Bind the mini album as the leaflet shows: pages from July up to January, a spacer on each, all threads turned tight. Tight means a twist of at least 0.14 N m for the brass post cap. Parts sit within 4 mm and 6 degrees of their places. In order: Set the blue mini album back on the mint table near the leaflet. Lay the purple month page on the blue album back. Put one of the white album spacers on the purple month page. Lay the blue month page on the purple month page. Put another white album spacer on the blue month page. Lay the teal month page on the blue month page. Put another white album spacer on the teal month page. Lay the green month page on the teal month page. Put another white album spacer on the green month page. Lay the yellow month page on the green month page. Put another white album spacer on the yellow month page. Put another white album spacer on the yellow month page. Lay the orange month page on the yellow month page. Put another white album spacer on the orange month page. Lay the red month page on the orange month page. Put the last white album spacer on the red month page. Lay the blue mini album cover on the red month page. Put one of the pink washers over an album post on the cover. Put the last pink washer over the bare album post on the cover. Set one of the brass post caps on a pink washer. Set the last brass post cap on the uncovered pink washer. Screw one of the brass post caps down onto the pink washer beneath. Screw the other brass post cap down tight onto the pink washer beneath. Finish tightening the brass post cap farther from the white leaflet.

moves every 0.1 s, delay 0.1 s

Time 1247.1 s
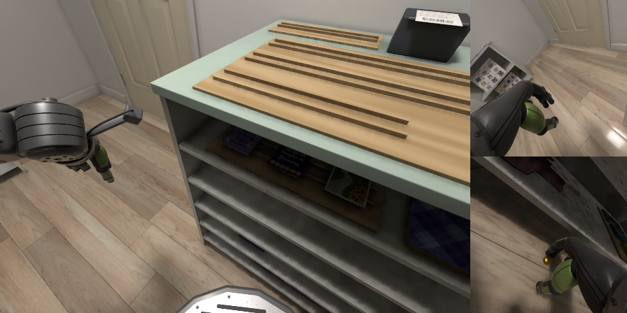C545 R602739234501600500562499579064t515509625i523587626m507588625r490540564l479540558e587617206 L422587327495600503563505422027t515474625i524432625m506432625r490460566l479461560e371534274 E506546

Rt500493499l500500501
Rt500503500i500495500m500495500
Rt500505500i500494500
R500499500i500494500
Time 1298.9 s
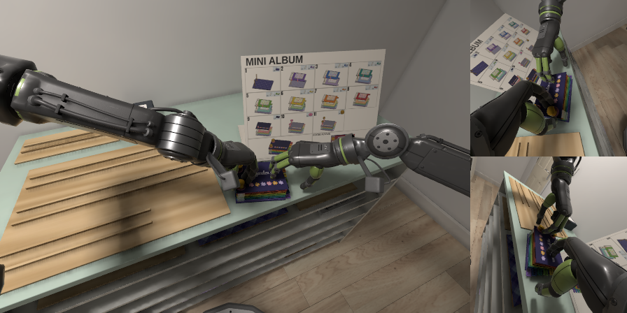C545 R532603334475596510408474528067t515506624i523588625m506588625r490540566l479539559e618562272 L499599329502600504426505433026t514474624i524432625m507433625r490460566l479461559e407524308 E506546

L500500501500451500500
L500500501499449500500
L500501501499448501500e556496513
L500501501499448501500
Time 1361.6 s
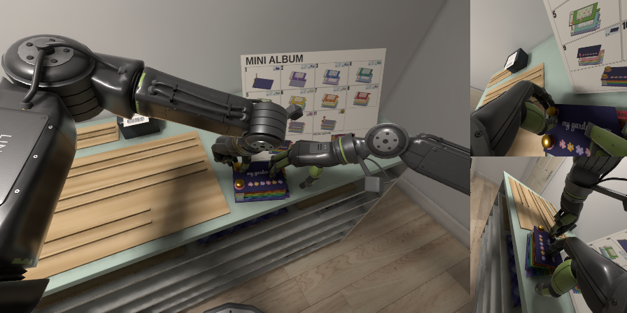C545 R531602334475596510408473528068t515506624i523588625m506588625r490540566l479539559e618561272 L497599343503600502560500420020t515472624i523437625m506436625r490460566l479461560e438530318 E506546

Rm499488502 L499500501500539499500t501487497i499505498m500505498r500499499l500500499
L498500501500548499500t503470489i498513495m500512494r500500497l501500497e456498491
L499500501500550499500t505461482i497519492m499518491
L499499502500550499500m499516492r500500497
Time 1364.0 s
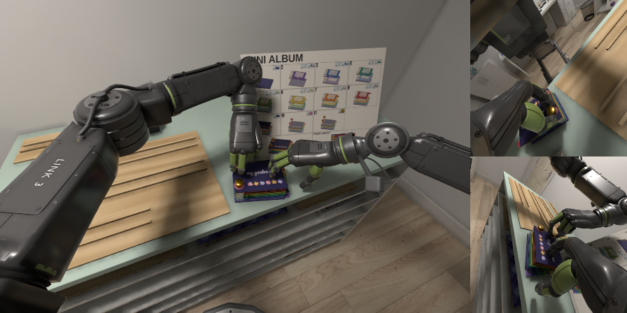C545 R531602334475596510408473528068t515506624i523588625m507589625r490540566l479539559e618561272 L497599343497600500505500600015t514469624i523439625m507439625r490457556l478459551e447548321 E506546

Lt502484495i499508497m499508497
Rm499487501 Lt503480493i499510496m499509496
L499500500500500500500t503478492m499510495
Lt504477492i498511496m500511495
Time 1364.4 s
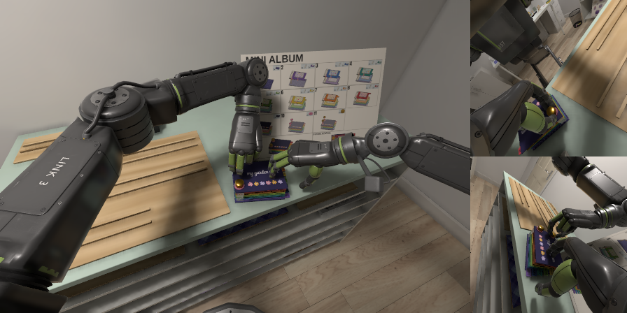C545 R531602334475596510408473528067t515506624i523588625m507588625r490540566l479539559e618561272 L497599343496600501511500599014t514469624i524440625m506439625r490457556l478459551e449548321 E506546

hold
Rm499487502
L499499501500499500500t502485496i499507498m500507498
L498500501500498500500t500496499i500502499m500502499
L498500501500496500500t500502500i500499500m500499500
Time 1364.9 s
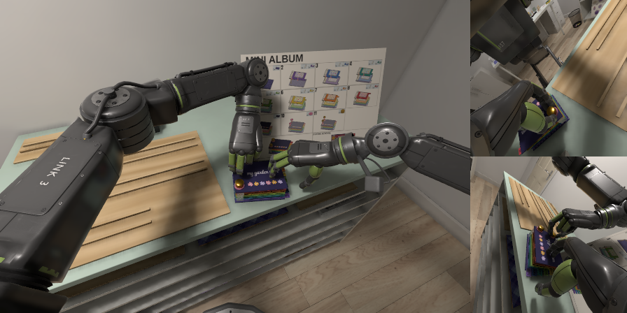C545 R531602334475596510408473528067t515506624i523588625m506588625r490540566l479539559e618561272 L497599343496600501511500599014t515469624i524440625m506440625r490457556l478459551e449548321 E506546

L498500501500493500500t500504500i500497500m500497500
L498500501500486500500t500504500i500496500m500496500
L498500501500470500500m500497499
L499500501500456500500t500501500e459501500
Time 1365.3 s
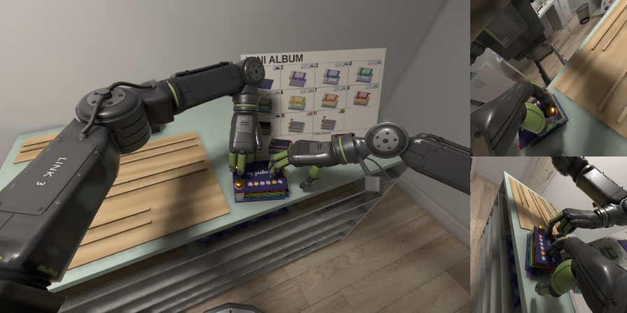C545 R531602334475596510408473528068t515506624i523588625m506588625r490540566l479539559e618561272 L497598343496600500499500600021t515472624i524437625m506436625r490457556l478459551e446548321 E506546

Rm499487501 L499500501499450500500i500498500m500498500r500500503l500500502
L500499501499449500500i500498500l500501503e449498493
L500499500499449500500r500500503l500500503
L500499500500449500500l500500502
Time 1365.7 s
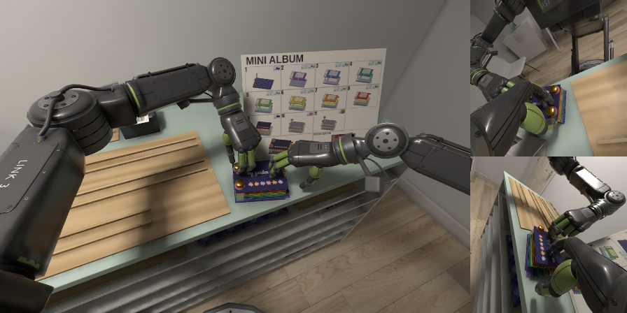C545 R531602334475596510408473528067t515506624i523588625m506587625r490540566l479539559e618561272 L497599343496600498435499576024t514473624i524434625m506434625r490458558l478459553e427548320 E506546

L500500501500448500500r500500502l500500502e454487483
L500499501499451500500t501501500i500499500m500499500r500503504l501502504
L501499500499456499500e476474486
L501500500500461499500r500502503e487466488
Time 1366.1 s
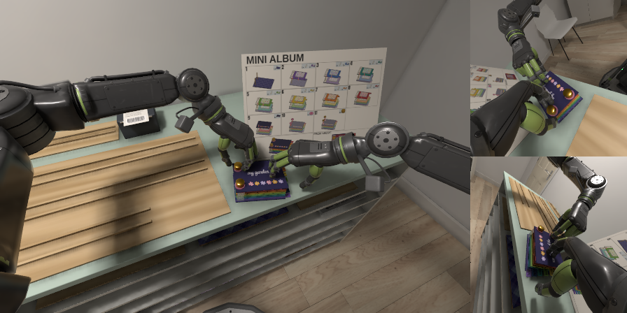C545 R531602334475596510408473528067t515506624i523588625m506587625r490540566l479539559e619561272 L497598343498600497400498510025t515473624i524433625m506433625r490458561l478459556e409543314 E506546

Rm500489502 L501500500500465500500r500500502l500500502
L501500500499468500500r500500502
L501500501499470500500r500500502
L500501501499470501500e507485498
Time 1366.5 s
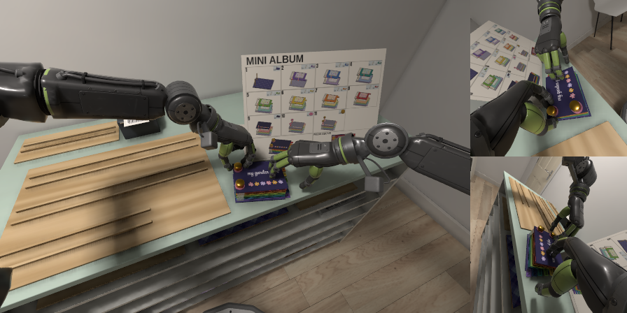C545 R531602334475596510408473528067t515506624i523588625m506587625r490540566l479539559e618561273 L497599343501600497410500457027t515474624i524433625m506432625r490460565l478461559e407529310 E506546

L500501500499468501500e504507504
L500501502500464500500e503522509
L499500503500460500500
L499500502500455500500
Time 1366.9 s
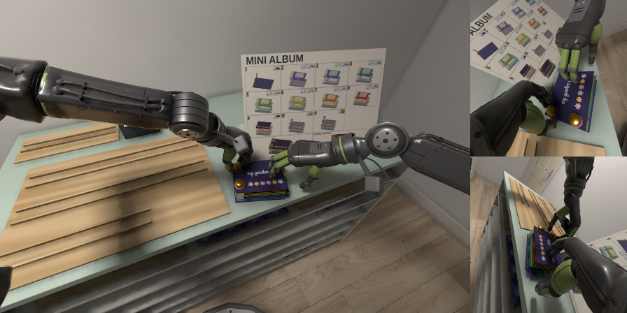C545 R531602334475596510408473528067t515506624i523588625m506588625r490540566l479539559e618561272 L497599343502600497440499420027t515474624i524433625m506432625r490460566l478461559e408529311 E506546

L501500501500451501500
L501500501499449501500
Rm500489502 L500501501499448501500
L500501500499449501500e550495507
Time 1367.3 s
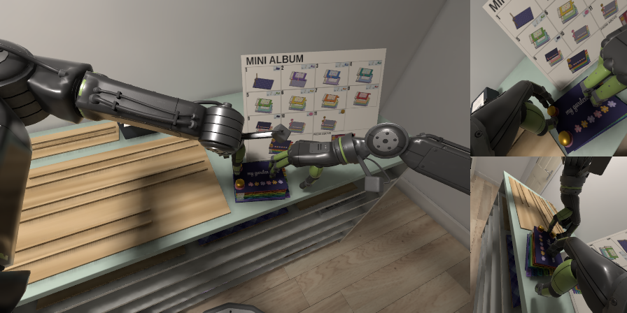C545 R531602334475596510408473528067t515506624i523588625m506588625r490540566l479539559e618561272 L497599343504600500507500400027t515474624i524433625m506432625r490460566l478461559e422529316 E506546

L500501500499455501500
L500500500499474501500
hold
Rm499488502
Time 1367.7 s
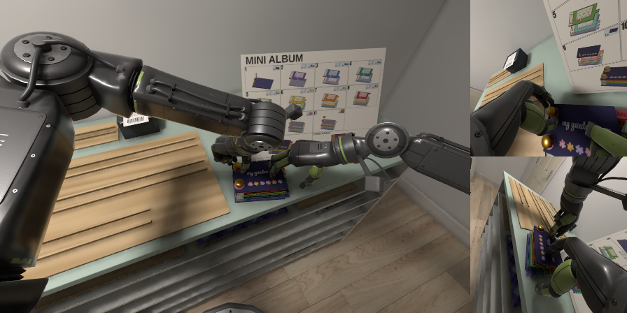C545 R531602334475596510408473528068t515506624i523588625m507589625r490540566l479539559e618561272 L497599343503600502562500422027t515474624i524433625m506432625r490460566l478461559e438529318 E506546

hold
Lt500496500i500504500m500504500
L500500501500501500500
L499501501500503500500m500504500
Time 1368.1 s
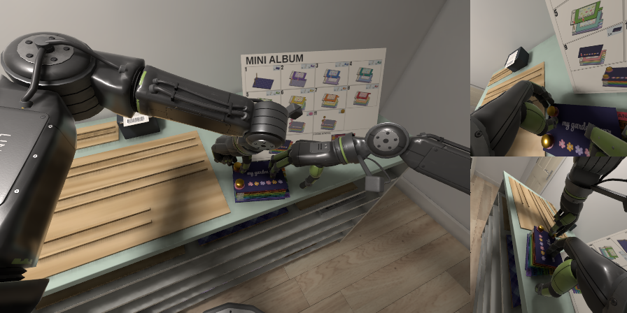C545 R531602334475596510408473528068t515506624i523588625m506588625r490540566l479539559e618561272 L497599343503600502563500422026t515474624i524433625m506433625r490460566l478461559e438529318 E506546

L498501501500508500500t500496500i500504500m500504500
L498500502500516500500t500501500i500504500m500504500e487496498
L499500502500532499500t500499500i500499500m500499500
Rm499487501 L499500502500544499500t500487496i499504498m500504498r500499499l501500499e460497493
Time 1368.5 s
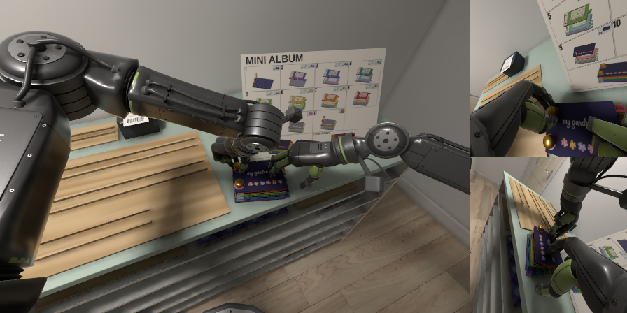C545 R531602334475596510408473528068t515506624i523588625m506589625r490540566l479539559e618561272 L497599343503600502552500414018t516471624i524438625m506439625r490460566l478461559e435528318 E506546

L499500501500549499500t502474491i498509496m499509495r500500497l501500497
L499499501500550499500t503466485i497515494m499515493e454503488
L499499502501551499500t503469486r500500497
L500499502501549499500t502469486i497517494r500500497l500500498e464505487
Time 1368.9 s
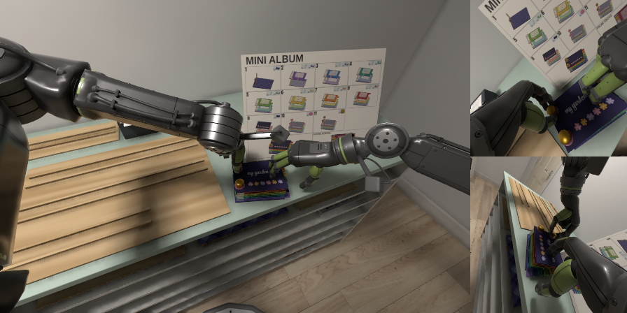C545 R531602334475596510408473528067t515506624i523588625m506588625r490540566l479539559e618561272 L497599343503600498484499401013t516467624i524438624m506440624r490460563l479461557e418528314 E506546

Rm500488502 L500499502500543499500t502470487l500500498e477499489
L500499501500537499500t501472488i498517494r500500497l501499498
L501498501500535498500t501475490i498516495m500512495r500500497l501499498
L501498501500533498500t500478491i498515495m500511495l500499498
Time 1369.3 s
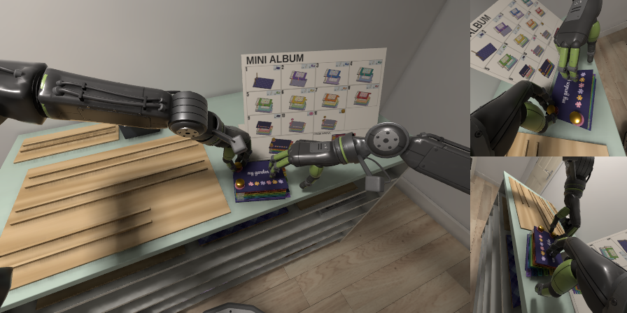C545 R531602334475596510408473528067t515506624i523588625m506588625r490540566l479539559e618561272 L497599343501600498427499432013t517466623i524437625m505440624r490460560l479460555e407529310 E506546

L501498501500532499500t500480493i498513496m500510496r500499497l500500498e494528504
L500498501500533500500t499488496i498509497m501506497l500500498e498541507
L499498501500538500500t499489496l500499498e504548508
L499498500501542499500t500487496r499499499
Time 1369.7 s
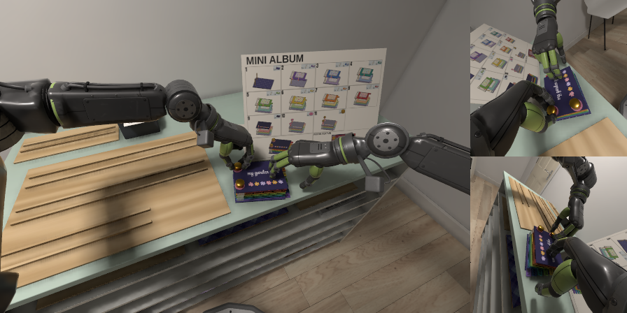C545 R531602334475596510408473528067t515506624i523588625m506588625r490540566l479539559e618561272 L497599343500600496403499474013t516467624i524438625m505440625r491459557l479460552e404542311 E506546

L499498500501546499500t500485495i498511496r499498499
L499498500501549500500t501482494i498513496m500510496
L499499499500551500500t501482493
L499499499500552500500i498513495r500499500e547499512
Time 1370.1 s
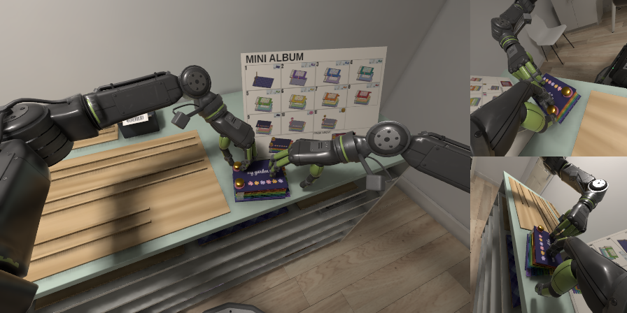C545 R531601334475596510408473528067t515506624i523588625m507588625r490540566l479539559e618561272 L497598343498600498408500540014t515467624i524437625m506439625r490458556l478458551e415553316 E506546

L498499499501552500500e551491511
L498499499501551500500t502482494i498512496
L497499500501551501500e550491504
Re497502505 L497500500501550501500e545482500
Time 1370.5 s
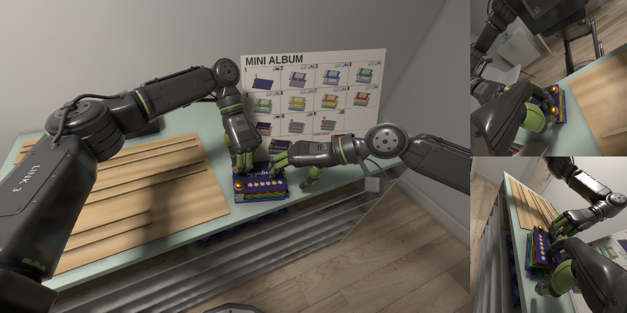C545 R531603334475596510408473528068t515506624i523588625m507588625r490540566l479539559e618561272 L497600343498600499462500592014t514468624i524438625m506440625r490457556l478458551e435554321 E506546

L497499500501534501500
Rm499487501 L496499501501514502500t503481494i498509497m499507497e512490499
L496499501501503502500
Lt503482494m500506497
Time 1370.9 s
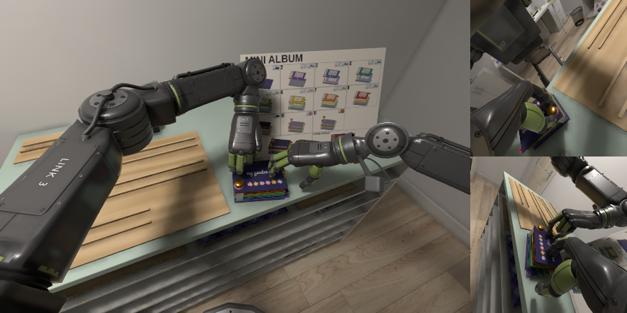C545 R531602334475596510408473528068t515506624i523588625m507589625r490540566l479539559e618561272 L497599343498600500510500599014t515469624i524439625m506441624r490457556l478458551e448548321 E506546

L499500500500500500500t503483494i499508497
hold
hold
hold
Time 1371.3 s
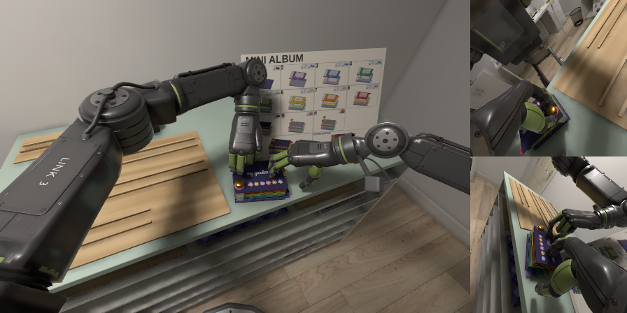C545 R531602334475596510408473528067t515506624i523588625m507588625r490540566l479539559e618561272 L498599343499600499511501599014t515469624i524439625m506441624r490457556l478458551e449548321 E506546

Lm499505497
L497499501501499502500t501492498i499504499m500502499
L496499501502497503500t500501500i500499500m500499500
Rm498488502 L496499501501494502500t500503500i500498500m501498500
L496499501501490502500t500504500i500496500m500496500
L497500502501476502500t500507500i500492500m500490500r500501502l500501502
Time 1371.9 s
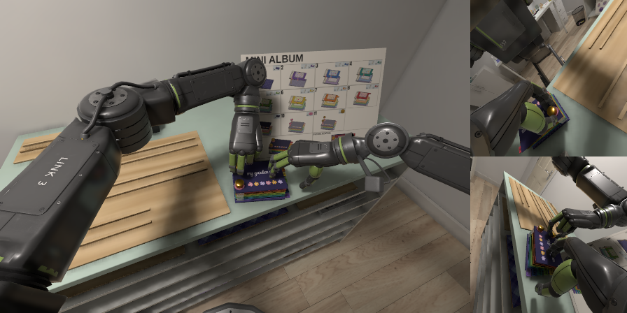C545 R531602334475596510408473528068t515506624i523588625m506588625r490540566l479539559e618561272 L497599343498600500506501600018t515471624i524438625m506439625r490457556l478458551e447548321 E506546

L498500502500461501500m500489500r500503504l500501503e465500500
L498500502499455501500t500504500m500493500r500502506l501503504
Rm500487501 L498499502500453501500r500501504l501501505
L499499501500453501500m500501500r500500502l500500503e452497492
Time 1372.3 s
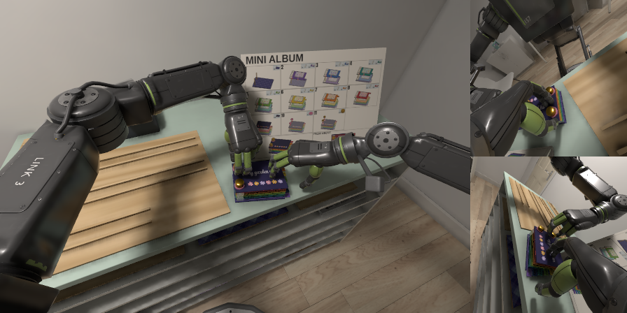C545 R531602334475596510408473528067t515506624i523588625m506588625r490540566l479539559e618561272 L497599343497600499458500591033t515477624i524430625m506428625r490460560l478460554e435548321 E506546

L499500501499453500500i500499500r500500502l500500503
L500500501500454500500m500500501r500500502e458490487
L500499501500456501500m500500501r500500502l500500502
L500492500499473500500r500500502
